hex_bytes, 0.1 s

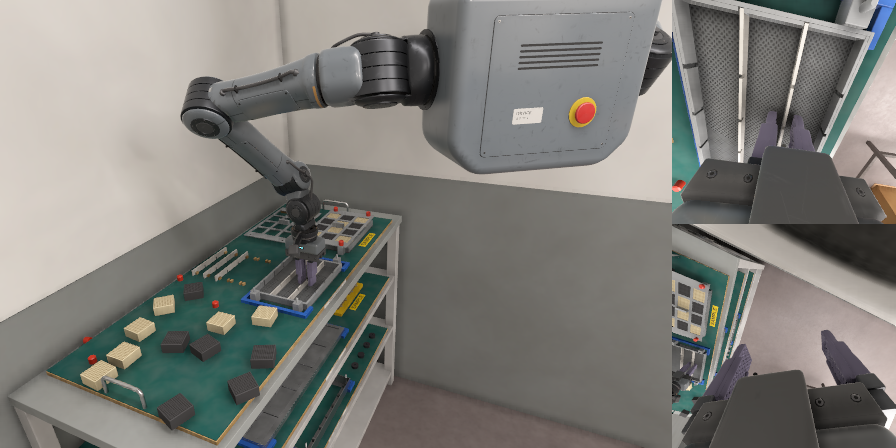R 389 257 1376, 0 100 0, 98 0 18, 94. L -94 626 1025, -1 100 1, 91 1 -41, 20. Base. Camera 656, -1 41 91, 100 3 0

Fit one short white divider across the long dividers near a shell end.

8008008008008008000007FD7F27B0800800800C88800800800
